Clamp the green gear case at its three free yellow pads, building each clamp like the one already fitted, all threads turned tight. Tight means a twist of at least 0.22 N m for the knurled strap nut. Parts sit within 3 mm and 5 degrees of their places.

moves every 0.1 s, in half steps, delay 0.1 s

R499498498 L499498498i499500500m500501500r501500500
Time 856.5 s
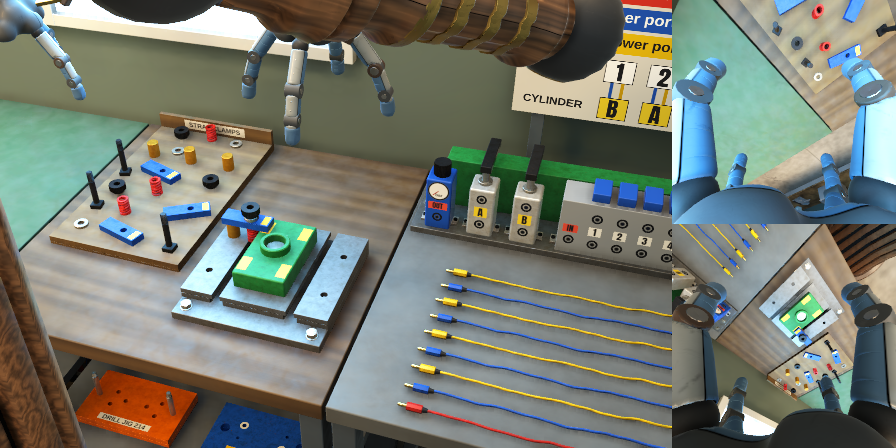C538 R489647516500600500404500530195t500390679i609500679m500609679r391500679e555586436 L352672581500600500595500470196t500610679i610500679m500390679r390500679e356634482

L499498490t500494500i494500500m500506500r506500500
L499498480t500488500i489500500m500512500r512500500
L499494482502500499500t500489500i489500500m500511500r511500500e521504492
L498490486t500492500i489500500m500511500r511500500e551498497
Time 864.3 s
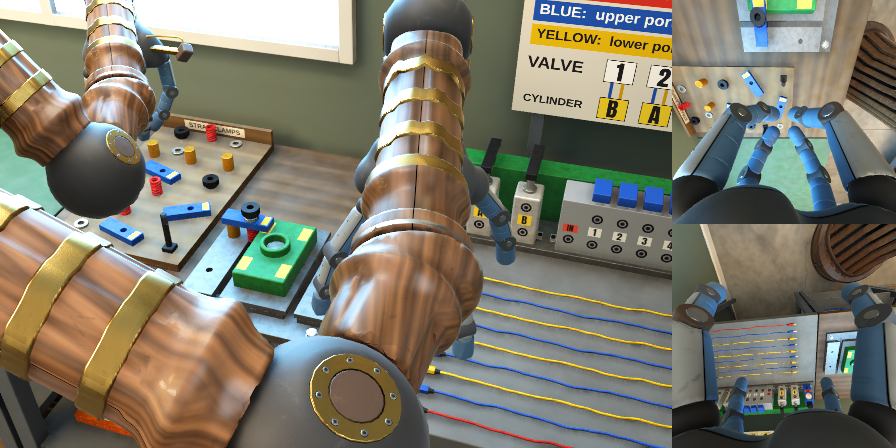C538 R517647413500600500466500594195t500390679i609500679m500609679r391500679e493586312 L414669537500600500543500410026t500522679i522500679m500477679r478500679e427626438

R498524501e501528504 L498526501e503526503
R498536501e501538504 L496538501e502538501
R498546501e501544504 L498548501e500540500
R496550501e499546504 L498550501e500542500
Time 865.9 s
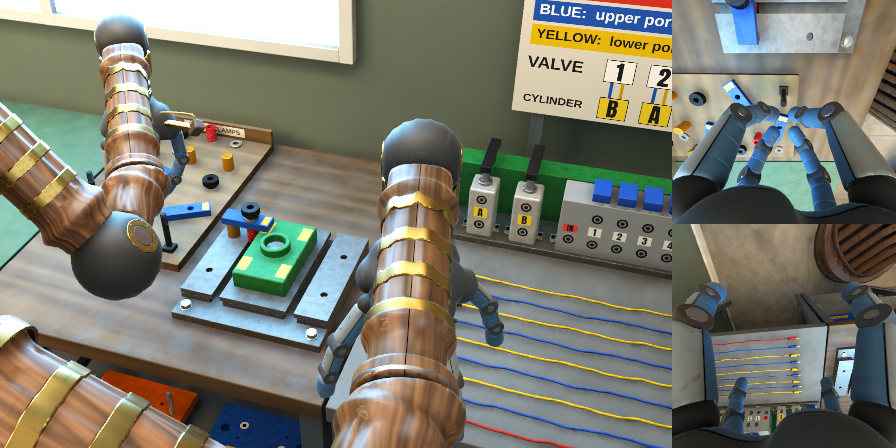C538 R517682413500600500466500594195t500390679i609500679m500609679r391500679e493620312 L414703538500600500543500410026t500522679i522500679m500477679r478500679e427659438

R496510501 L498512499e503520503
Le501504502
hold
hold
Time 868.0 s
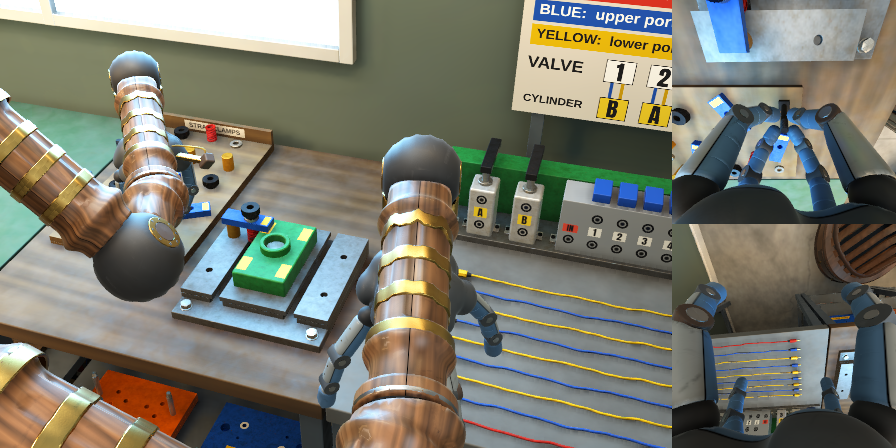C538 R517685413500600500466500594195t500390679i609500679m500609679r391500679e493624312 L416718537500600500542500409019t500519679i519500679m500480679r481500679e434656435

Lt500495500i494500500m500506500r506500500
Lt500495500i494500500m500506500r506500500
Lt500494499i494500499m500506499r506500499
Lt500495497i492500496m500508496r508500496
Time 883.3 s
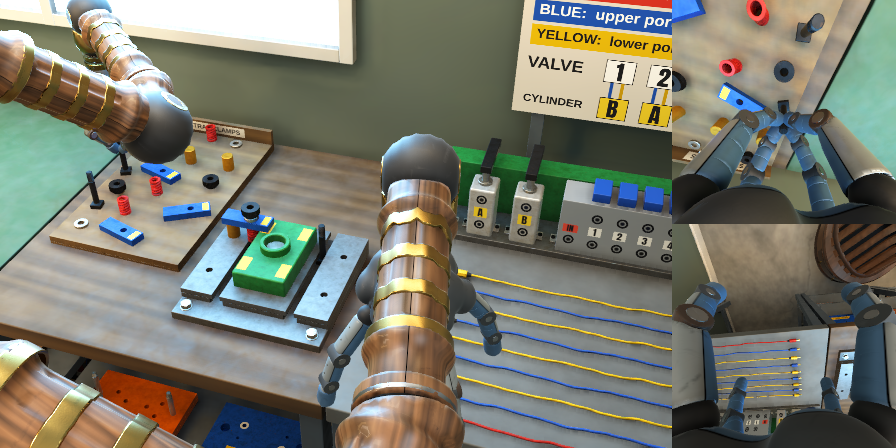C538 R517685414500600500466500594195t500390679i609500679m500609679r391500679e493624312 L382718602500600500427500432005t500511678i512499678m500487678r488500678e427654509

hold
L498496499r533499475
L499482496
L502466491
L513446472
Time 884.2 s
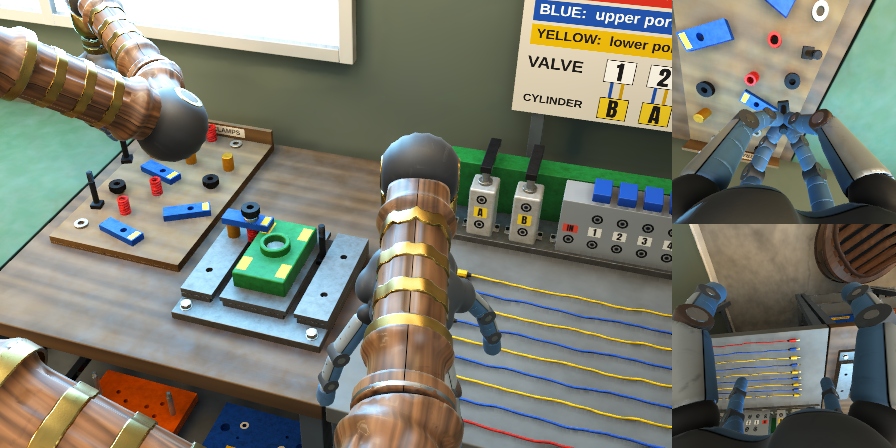C538 R517685414500600500466500594195t500390679i609500679m500609679r391500679e493624312 L387705592500600501426501433005t500511678i512499678m500487678r488500678e436649501

L549496398498508501500e538492395
L549500398496510501500e525502390
L550500400496510501500e518500388
L550500400498508501500e513496385
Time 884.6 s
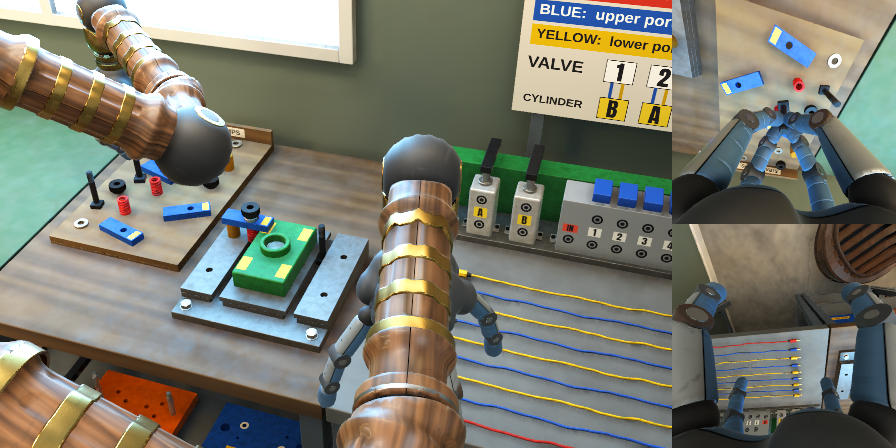C538 R517685413500600500466500594195t500390679i609500679m500609679r391500679e493624312 L399704571500600501422501438005t500511678i512499678m500487678r488500678e446646479

L550500400498508501500e508492384
L552500399496510501500e503488385
L552500399496512501500e498482385
L550500402498510499500e492478384
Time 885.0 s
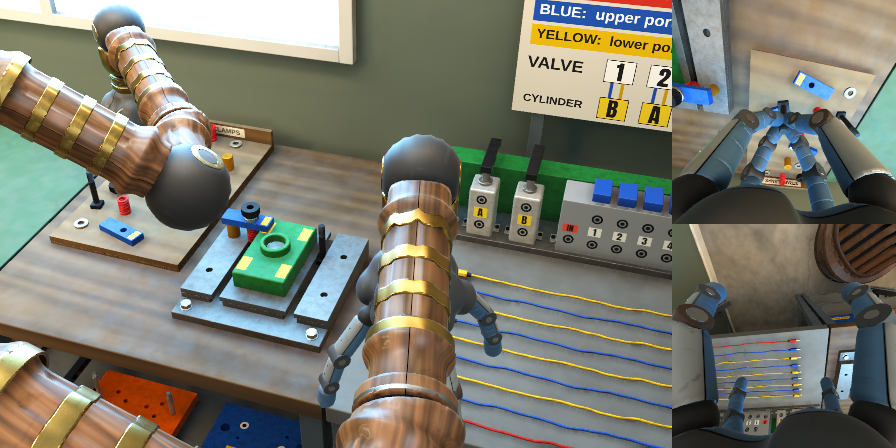C538 R517685413500600500466500594195t500390679i609500679m500609679r391500679e493624312 L410704549500600501418500443005t500511678i512499678m500487678r488500678e447645453

L548500402498510499500e486474384
L548500402498510501500e480470385
L548500402498508501500e475466389
L550500402498508501500e469464392
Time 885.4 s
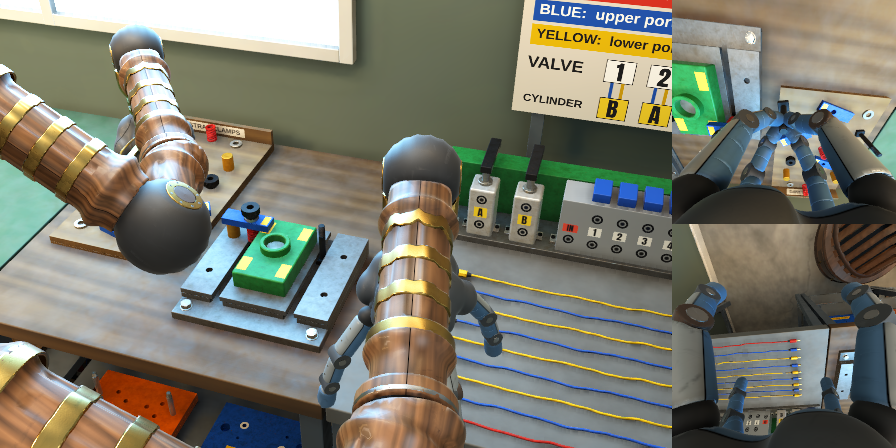C538 R517685413500600500466500594195t500390679i609500679m500609679r391500679e493624312 L422704528500600501414500450005t500511678i512499678m500487678r488500678e444640426

L549502404498508501500e464462398
L547508405498508501500e458464404
L546514409498508499500e455466415
L536530426e452490436
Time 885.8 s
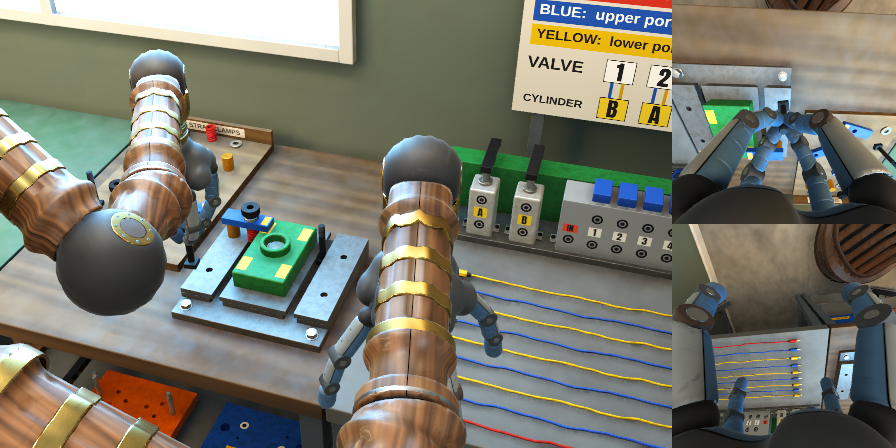C538 R517685413500600500466500594195t500390679i609500679m500609679r391500679e493624312 L433705506499600501411500455005t500511678i512499678m500487678r488500678e436632402

L526544450e454512460
L512542474498502501500
L504528493
L498514501
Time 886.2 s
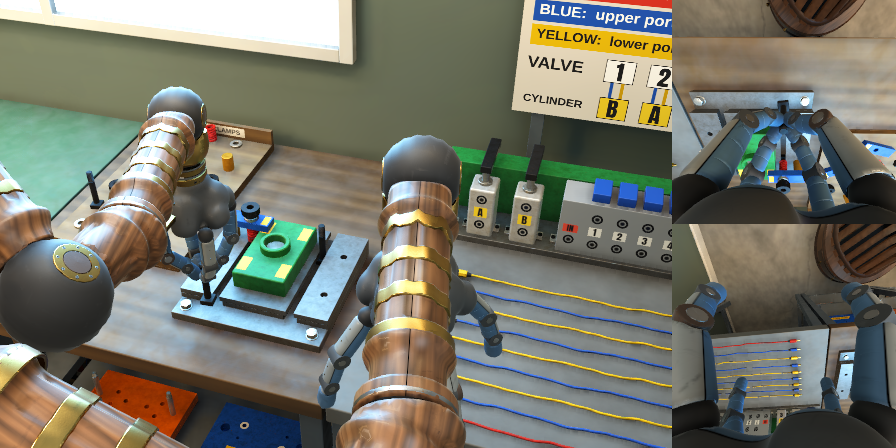C538 R517685413500600500466500594195t500390679i609500679m500609679r391500679e493624313 L440713494499600500410500457005t500511678i512499678m500487678r488500678e426632392

hold
Lr533498476
hold
hold
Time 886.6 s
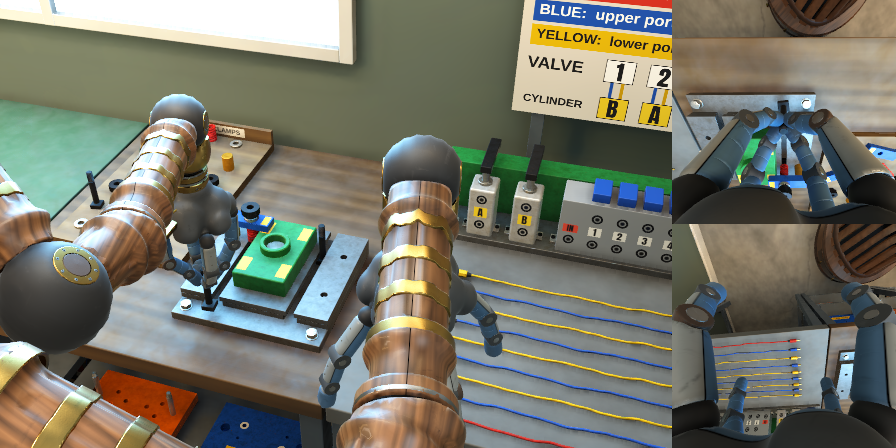C538 R517685413500600500466500594195t500390679i609500679m500609679r391500679e493624313 L440715494499600500410499457005t500511678i512499678m500487678r488500678e426633392

hold
L497500503
L497500505
hold
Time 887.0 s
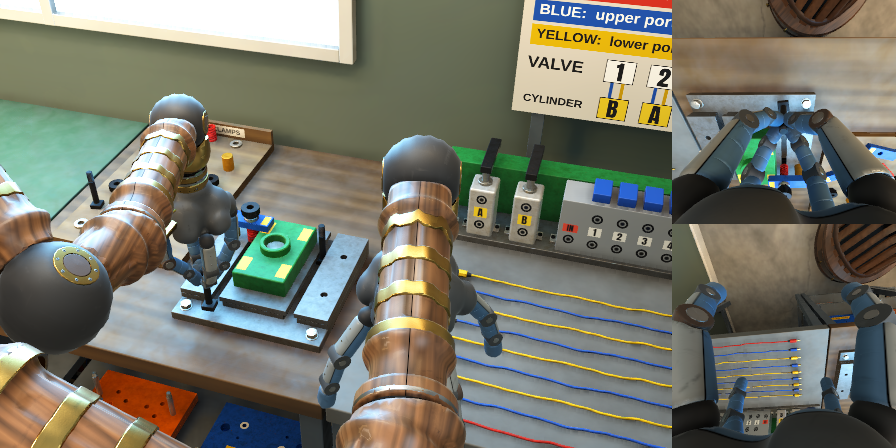C538 R517685413500600500466500594195t500390679i609500679m500609679r391500679e493624313 L440715494500600500410499457005t500511678i512499678m500487678r488500678e426633392

hold
hold
L498508501500506500500
L499516502500512500500
L497518503498512501500
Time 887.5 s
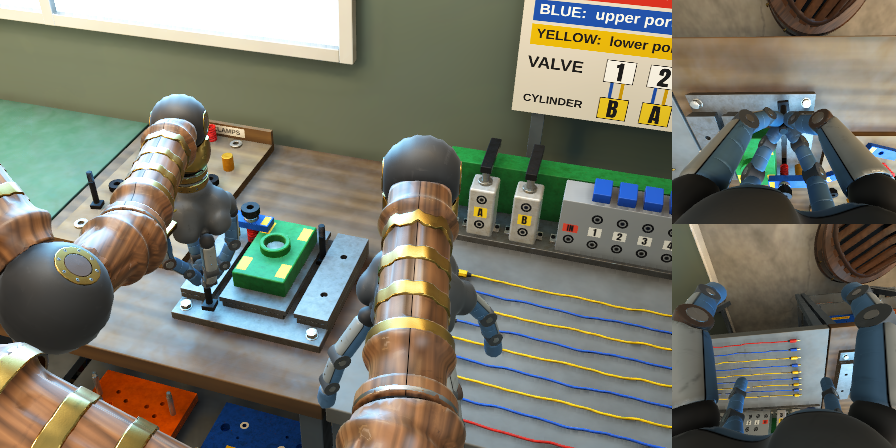C538 R517685413500600500466500594195t500390679i609500679m500609679r391500679e493624313 L440715494499600500409499459005t500511678i512499678m500487678r488500678e425633392

L497514503498508499500
L499508502
hold
hold
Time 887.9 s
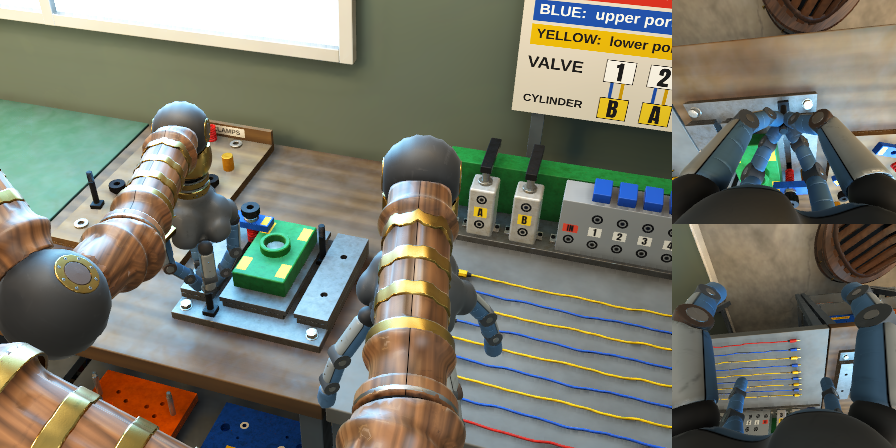C538 R517685413500600500466500594195t500390679i609500679m500609679r391500679e493624313 L440718495500600499406499465005t500511678i512499678m500487678r488500678e424636394

L499504504500502500500
L500504508
L502504514504502499500
L505504517508500498500
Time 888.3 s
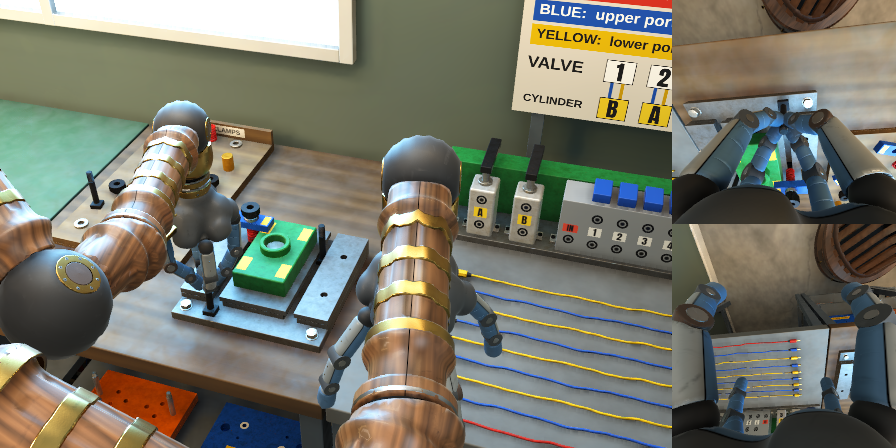C538 R517685413500600500466500594195t500390679i609500679m500609679r391500679e493624313 L440718495500600499406499466005t500511678i512499678m500487678r488500678e425637394

L505504517513500494500
L502504516517500493500t500478485i468502476m500533475r533498475
L502504516519500493500
L503502518517500493500
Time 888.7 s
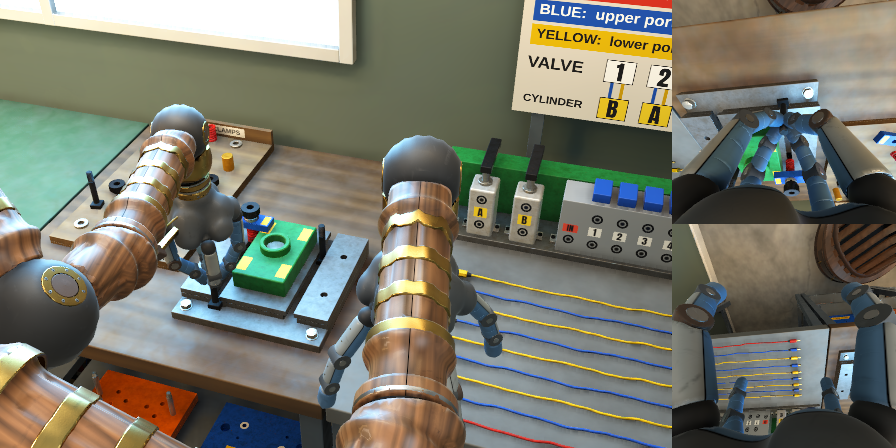C538 R517685413500600500466500594195t500390679i609500679m500609679r391500679e493624313 L442718499503600509406505466005t500511678i512499678m500487678r488500678e421638392

L505502528511500495500
L511502541
L515502550
L515502550502500499500
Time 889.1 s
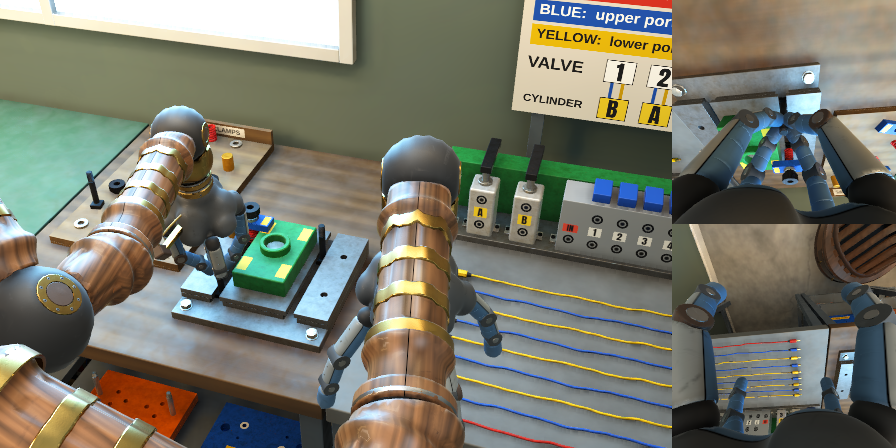C538 R517685413500600500466500594195t500390679i609500679m500609679r391500679e493624313 L444718505505599514406510467005t500511678i512499678m500487678r488500678e420641393

L510502537
L505502519
L500502508
hold
